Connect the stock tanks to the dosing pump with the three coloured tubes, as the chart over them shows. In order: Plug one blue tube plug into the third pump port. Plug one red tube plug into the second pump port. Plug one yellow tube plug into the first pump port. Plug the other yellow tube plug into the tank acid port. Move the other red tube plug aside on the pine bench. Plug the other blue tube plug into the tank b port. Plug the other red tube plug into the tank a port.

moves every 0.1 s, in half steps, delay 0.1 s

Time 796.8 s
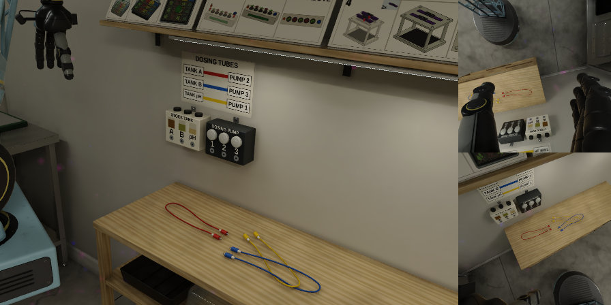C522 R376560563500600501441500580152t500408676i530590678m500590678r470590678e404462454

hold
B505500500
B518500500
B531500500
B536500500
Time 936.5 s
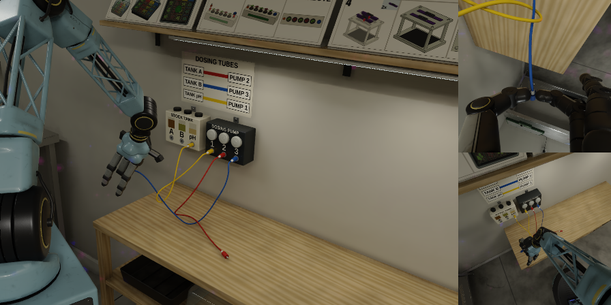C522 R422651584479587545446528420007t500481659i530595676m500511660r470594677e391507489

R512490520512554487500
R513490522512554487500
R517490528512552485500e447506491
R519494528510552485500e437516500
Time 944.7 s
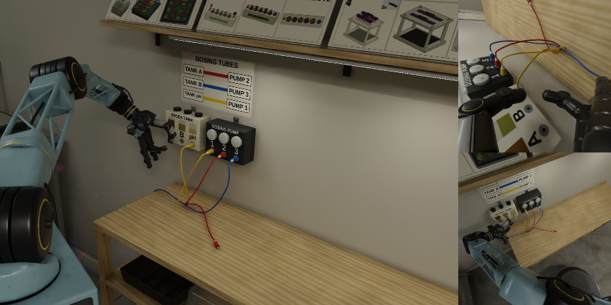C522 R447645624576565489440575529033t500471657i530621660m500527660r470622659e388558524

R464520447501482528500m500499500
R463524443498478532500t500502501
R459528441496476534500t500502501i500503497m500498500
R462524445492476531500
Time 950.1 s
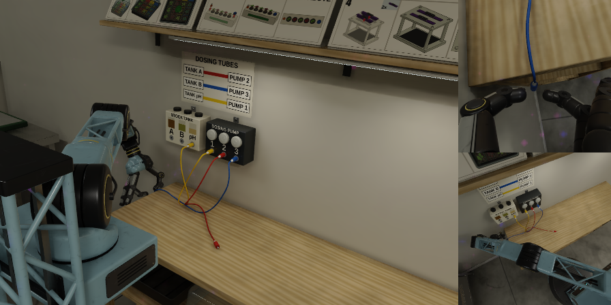C522 R427707649543586474425518436028t500473658i530623659m500524660r470625657e412601561

R498498500
hold
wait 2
R502500498
R504502497
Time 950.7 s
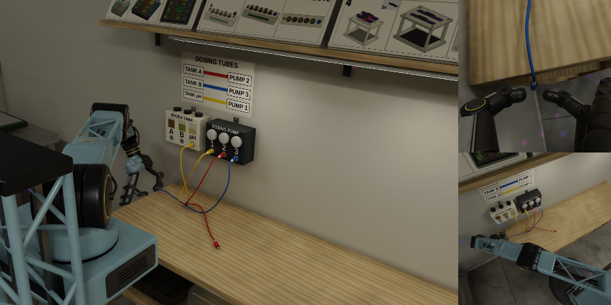C522 R427707649543586474425518436028t500473658i530623659m500524660r470625657e412601561

R507504493
R507504493
R505502493500502498500
R505504493
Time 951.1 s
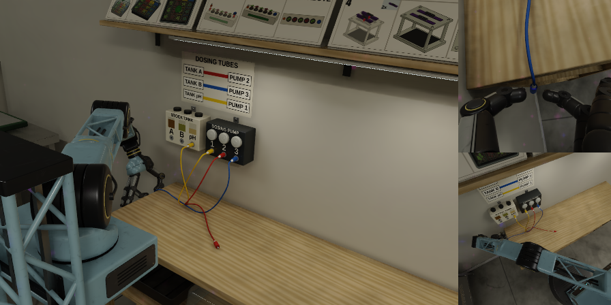C522 R429708647544586474425519437028t500473658i530623659m500524660r470625657e413599561

R507504493
R507504493
R507504493500500498500
hold
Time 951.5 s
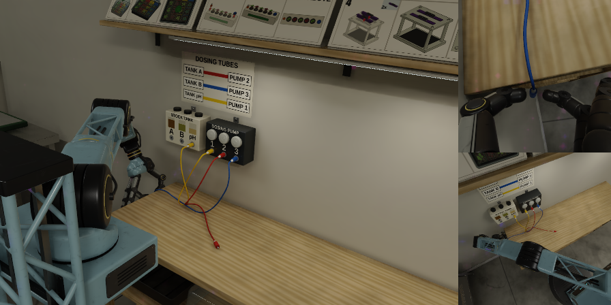C522 R430709646544586474425520437028t500473658i530623659m500524660r470625657e413598561

hold
R500498498
hold
hold
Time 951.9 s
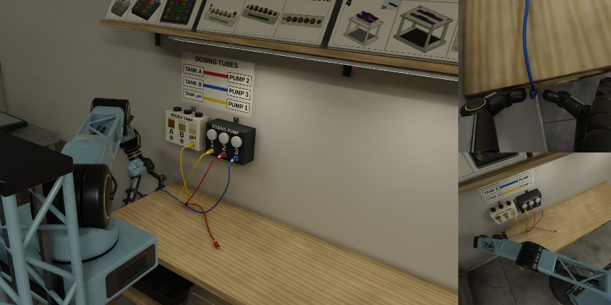C522 R430709646545586474425520437028t500473658i530623659m500524660r470625657e413597561

R500500498502498498500t500501500i500502498m500499500
R500500498503496494500t500504500m500495500
R500500498503496494500t500505500
Rm500495500
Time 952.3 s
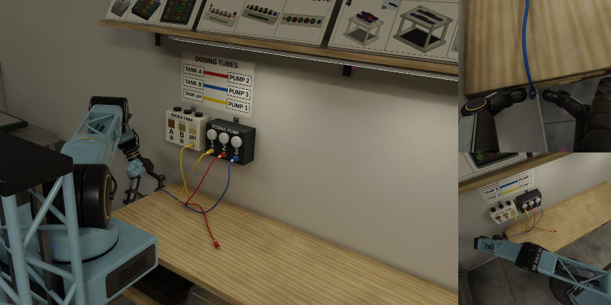C522 R430709646548585476427523435022t500476658i530622660m500521660r470625657e411596561

Rt500504500m500495500
Rt500503500m500495500
Rt500503500m500495500
Rt500504500m500495500
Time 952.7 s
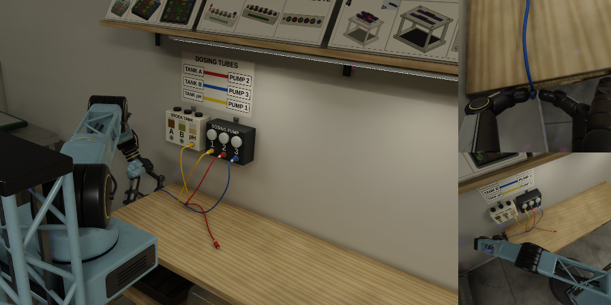C522 R430709646548585477427523435013t500480658i530622660m500516660r470625657e411595561

Rt500504500m500495500
Rt500504500m500495500
Rt500505499m500495500
Rt500503498i500502498m500495497r500499501
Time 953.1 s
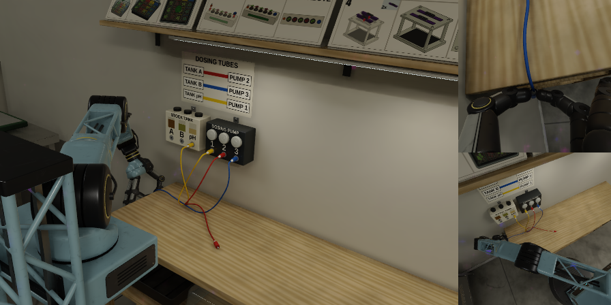C522 R430709646548585477427523435007t500482659i530622660m500512661r470625657e411595561

Rt500508494i500499501m500486490r500493506
Rt500513490i500496504m500478483
Rt500515490i500493506m500476483r500492506
R500496498502500500500t500517489i500492506m500475483r500492506
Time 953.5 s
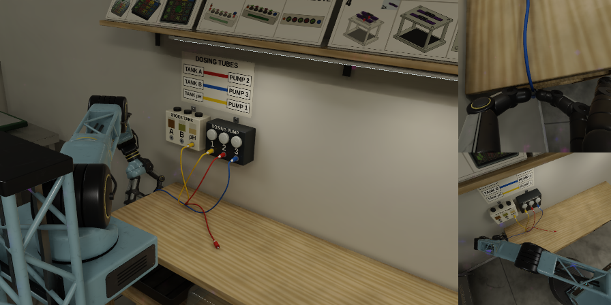C522 R430709646548585477427523435007t500482659i530617663m500512660r470618662e411595561

R494480499506498503500i500492506r500492506
R488460503509498507500i500493505r500492505
R484448496515500512500i500493504m500476484r500492505
R486446486518502514500i500496503r500492505
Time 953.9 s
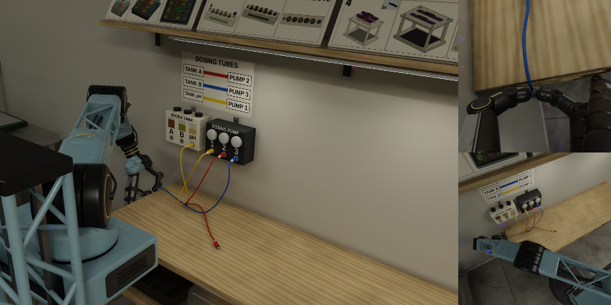C522 R428703646544588483427525436007t500482659i530608670m500512660r470608669e412581560

R486448480522504517500i500496502r500492505
R487450474524508517500i500496502r500492505
R492454469524508515500i500500499r500493504
R494452465528510516500
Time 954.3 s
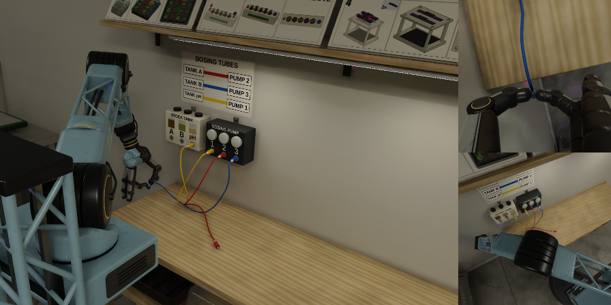C522 R425693641534594498421527444007t500482659i530600675m500512660r470599675e415555553

R495448461532512516500
R497442459535516512500e483392440
R503440458535522506500
R509444461534526500500
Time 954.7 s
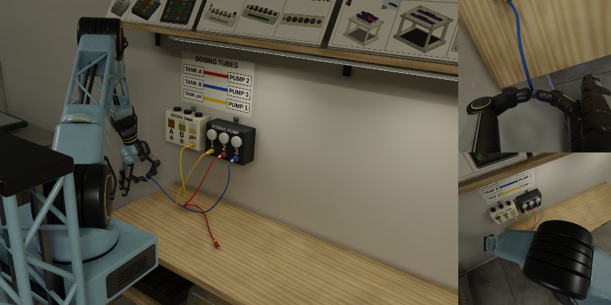C522 R424681633526594520413532463007t500482659i530601674m500512660r470597676e412531540

R518446464531530494500e432442445
R524450467528532489500e427460451
R528452469524534483500e419476458
R528452469523536479500e416488464
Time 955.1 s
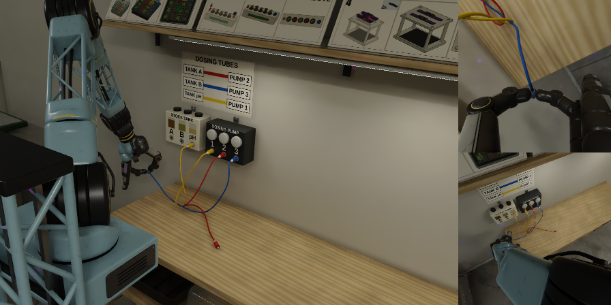C522 R430670625538587532410543492007t500482659i530601674m500512660r470597676e396521528

R530452471521536474500e413500467
R534452472518536472500e411514471
R536448472516538470500
R537446474514538467500
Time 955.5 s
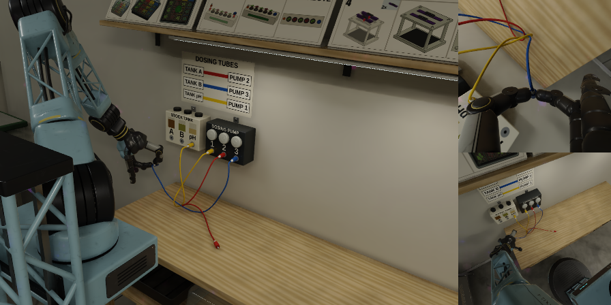C522 R438657618564571530423558526007t500482659i530601674m500512660r470597676e380522521

R544448487508536465500
R552454506502530464500
R556466533496520469500
R554476549493512477500
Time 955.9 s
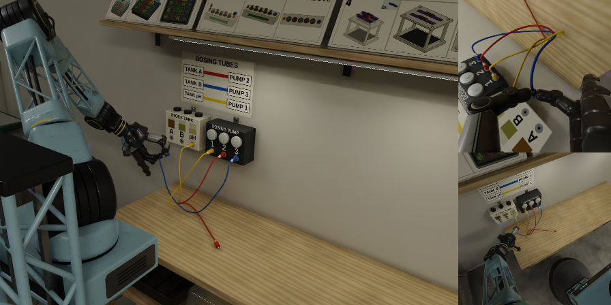C522 R448648620580557518441571539007t500482659i530601674m500512660r470597676e373530525

R543488546494506483500
R526496531495502489500
R510498513
hold
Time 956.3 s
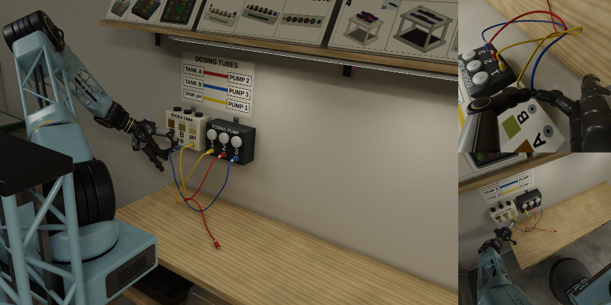C522 R454646627585551514448577538007t500482659i530601674m500512660r470597676e375537531

hold
R500500500
hold
hold
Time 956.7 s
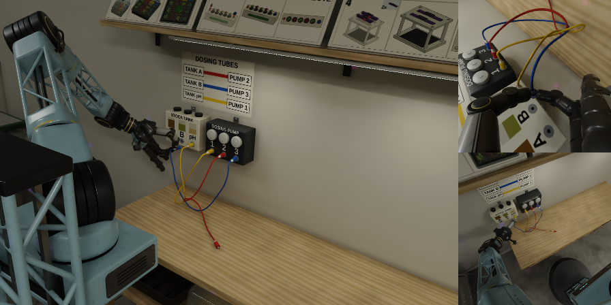C522 R455646627585550514448577538007t500482659i530601674m500512660r470597676e375537531

hold
hold
hold
R497494510504500498500
R495488522507498495500
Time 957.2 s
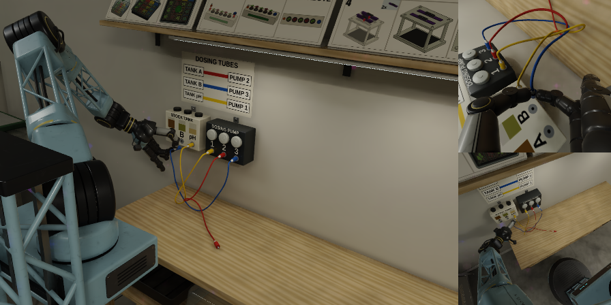C522 R455646627585550514448577538007t500482659i530601674m500512660r470597676e374537531

R493486525507498495500
R495488524507498495500
R504490521
R508496517
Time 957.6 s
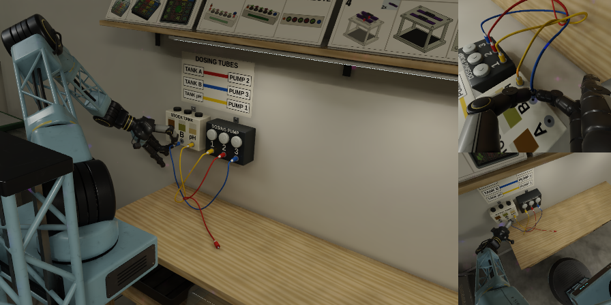C522 R453644632587546517451576542007t500482659i530601674m500512660r470597676e373540532

R509500511t500517488m500477485r500499500
R507500507
R505500507
R507502507r500498500
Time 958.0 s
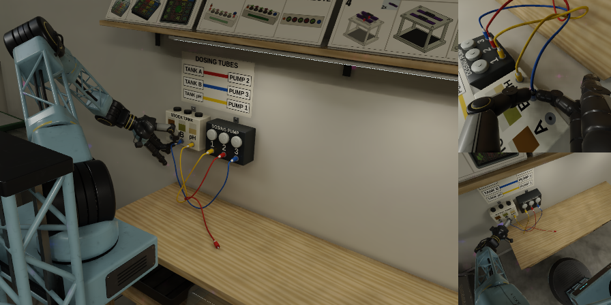C522 R455643634587546518451576542007t500482659i530601674m500512660r470596676e374541533

R509500507
R509500509
R511500511
R511500511
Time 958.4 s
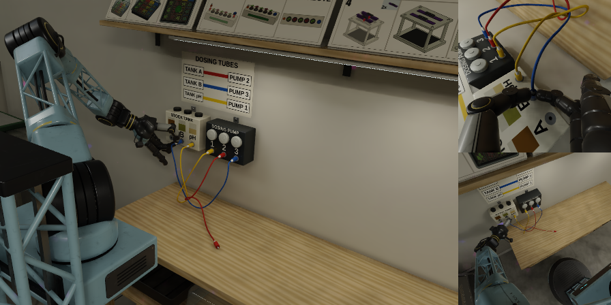C522 R455643635587546518451577542007t500482659i530601674m500512661r470594676e374541533

R513500512
R511500509
R509500509
hold
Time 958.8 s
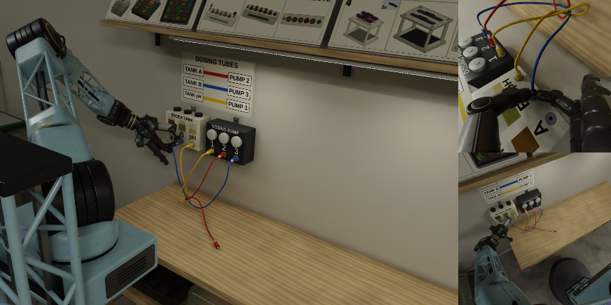C522 R456643636587546518451577542007t500482659i530601674m500512660r470594676e375542534

R507500507t500516490m500475484
R506500503
hold
R506500503
hold
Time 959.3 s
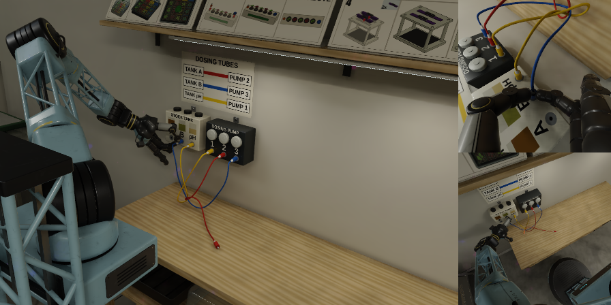C522 R456643636587546518451577542007t500482659i530601674m500512660r470594676e374541534

hold
R504500502t500509495i500503498m500487493
R502500500t500500499i500501500m500499500
Rt500499500m500501500
Rt500499500
R502500498t500498500m500502500
R500500498m500502500r500502499
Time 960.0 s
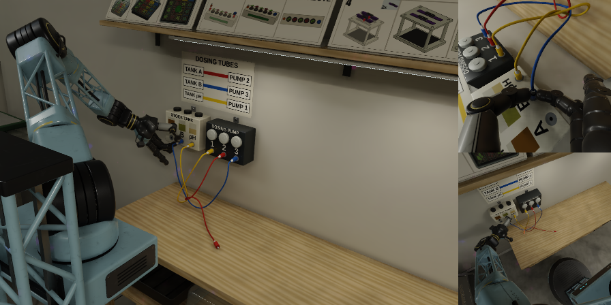C522 R456644636587546518451576542008t500481659i530602674m500513661r470594676e374541534

Rt500495500i500505497m500506500r500507497
R496498498t500493500i500513491m500509500r500515492
R487492494t500493499i500515489m500510499r500521488
R471486488502500502500t500496499i500510492r500519488
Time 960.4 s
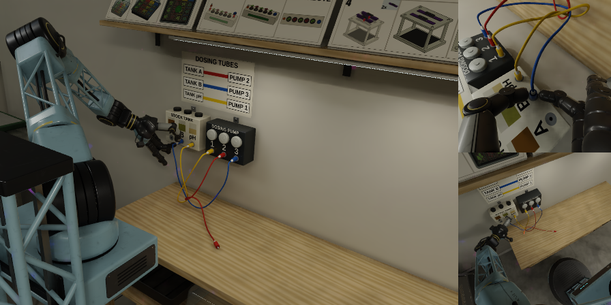C522 R455643635587546518451576542022t500475659i530612668m500521660r470607669e374541533

R455484470507500507500i500511491r500516489
R446484451511502511500i500509493m500501500r500510493
R440484434514504516500r500506495
R443486421518508520500i500504497
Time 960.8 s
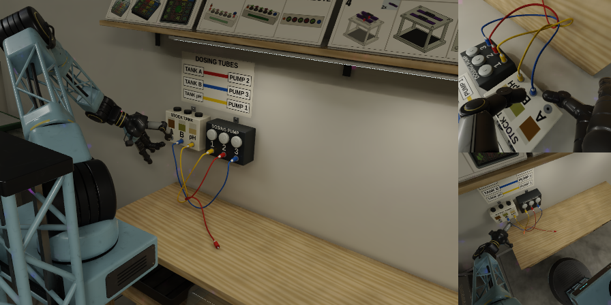C522 R442640623582553522444567549028t500473658i530624658m500524660r470623659e369531523

R465484405521520525500
R492482396523532525500r500503497
R517482397521540523500
R530486401520546521500
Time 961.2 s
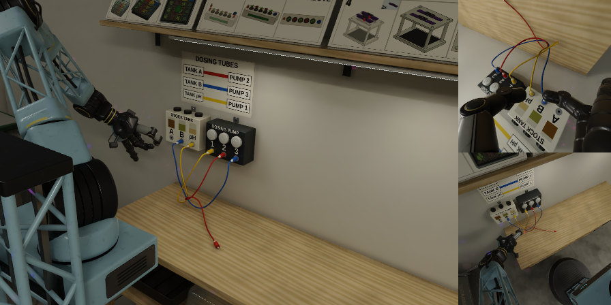C522 R441636601576563514448547572028t500473658i530624658m500524660r470622659e371516509

R540488406520550519500
R543490411520550515500e525466475
R544494417519550512500e522474483
R544496423519552512500
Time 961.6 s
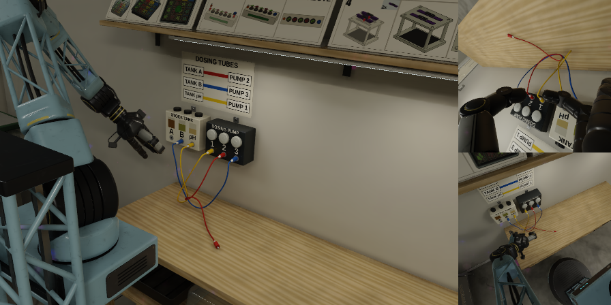C522 R448635584571570500470531590028t500473658i530624658m500524660r470622659e377507503

R549500427517552510500
R553502430515552506500
R552504436516552504500
R551506442516552504500
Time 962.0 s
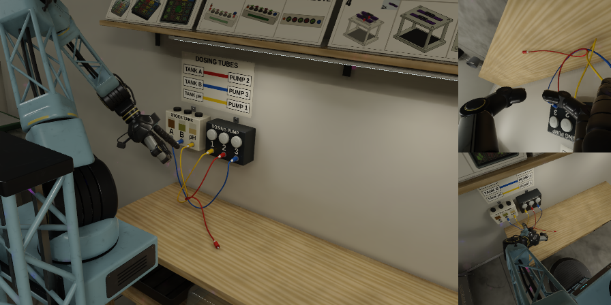C522 R460636567563576482510515598028t500473658i530624658m500524660r470622659e382504502

R555508444514554502500
R557510446514554500500
R556514452512552497500
R558514455513552495500
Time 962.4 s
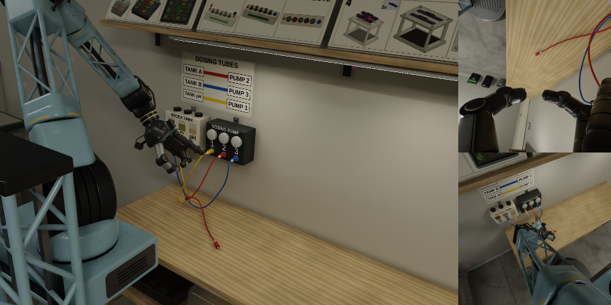C522 R471638557554578468544506590028t500473658i530624658m500524660r470622659e388505508

R559516459511552493500
R563518461511552493500e520530547
R565522466511550491500e524536551
R564530468509550489500
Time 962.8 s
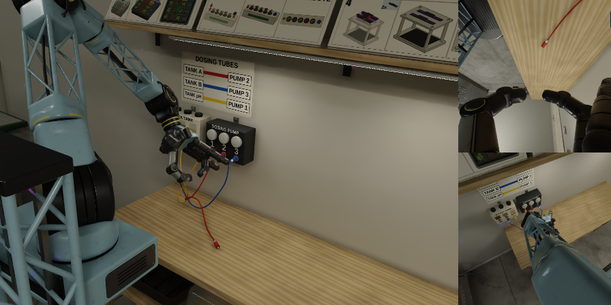C522 R484642548544579456575495566028t500473658i530624658m500524660r470622659e393511517

R558558473507544491500
R549590478505536493500
R530614486503522494500
R513622495502510496500
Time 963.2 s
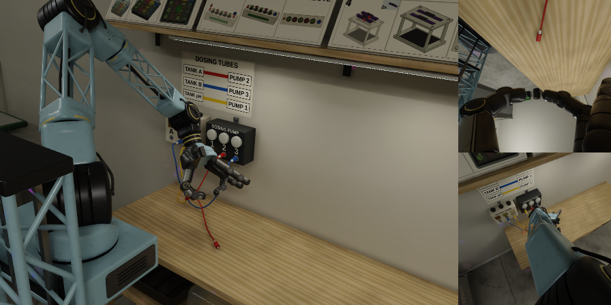C522 R495664543535578447590488542028t500473658i530624658m500524660r470622659e400527534

R506622503
R507616509
R517594522
R524572533
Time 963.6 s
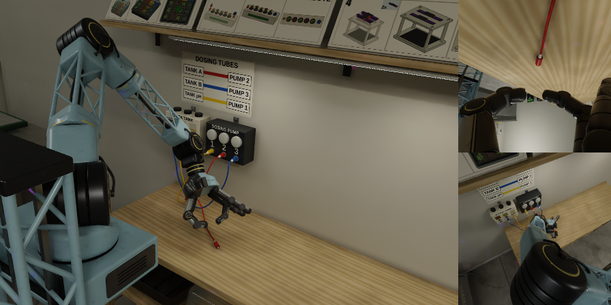C522 R497685546535577447590488542028t500473658i530624658m500524660r470622659e404545547

R517552524
R509538509
R500520502
hold
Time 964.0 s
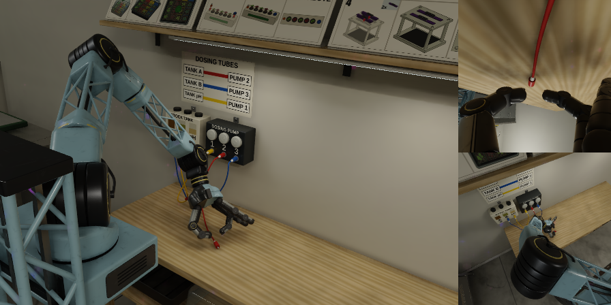C522 R499694549535578448590488542028t500473658i530624658m500524660r470622659e408553551

R500500500
hold
hold
R500500500
R502504498502502500500
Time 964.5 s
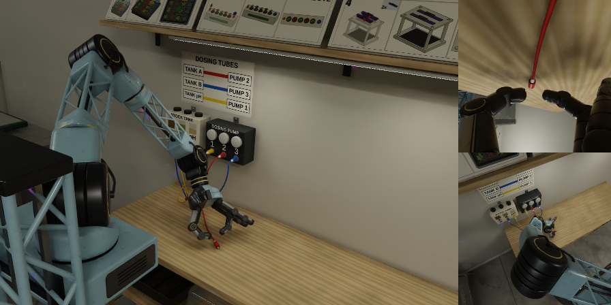C522 R499694549535578448590488542028t500473658i530624658m500524660r470622659e408552551

R504508498502504500500
R504510498
R502510498500502500500
R500510498
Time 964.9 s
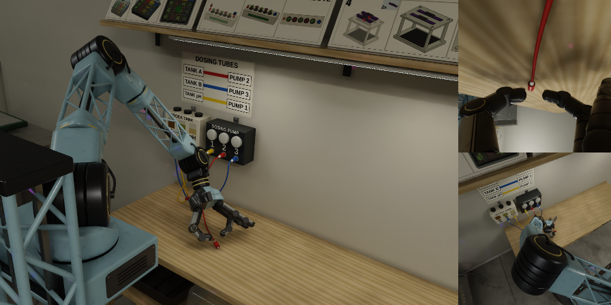C522 R500696549534578448591487540028t500473658i530624658m500524660r470622659e409554551

R502510498500502500500
R500510500
R500510500
R500510500
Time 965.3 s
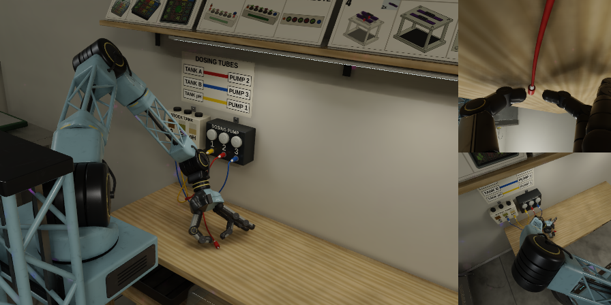C522 R500698549533578448591487539028t500473658i530624658m500524660r470622659e410556552

R500510500
R500508500
R500508500
R500510500
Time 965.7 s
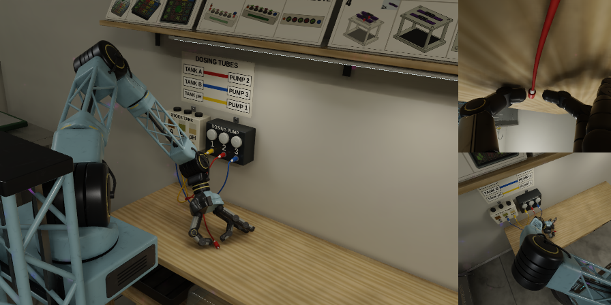C522 R500700549533578448591488539027t500474657i530624658m500524660r470622659e410557553

R500500500
hold
Rt500500501
hold
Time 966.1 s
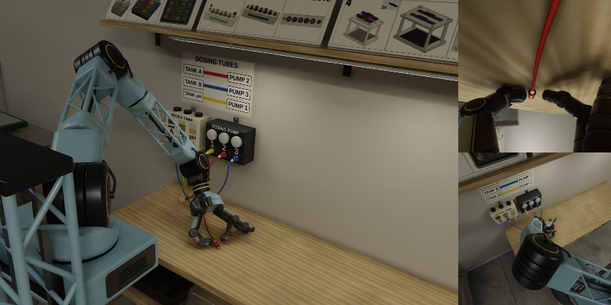C522 R500700549533579448591488539027t500474657i530624658m500524660r470622659e410557553

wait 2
Rt500502500m500498500r500502498
Rt500505500m500495500
hold
Rm500495500r500503497
Rt500503500m500495500
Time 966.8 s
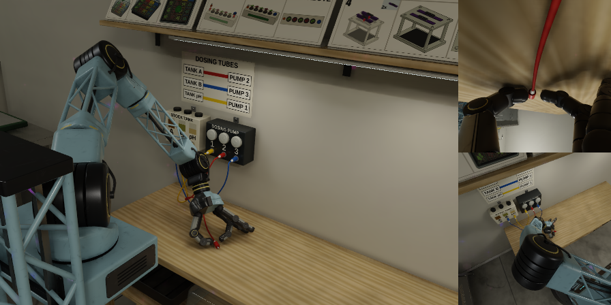C522 R500700549533579448591487539018t500478658i530624658m500519660r470621660e410557553

Rt500503500
Rt500503500m500495500
Rt500504500m500495500
Rt500504500
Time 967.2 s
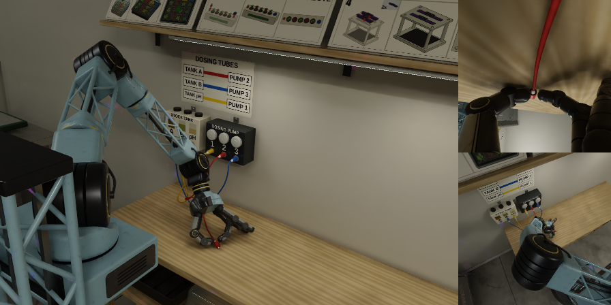C522 R500700549533579448591487539010t500481658i530624658m500514660r470621660e410557553

Rt500504500m500495500
Rt500500499m500499500
Rt500505496i500499501m500490494r500501499
Rt500510493i500495504m500482488r500498502
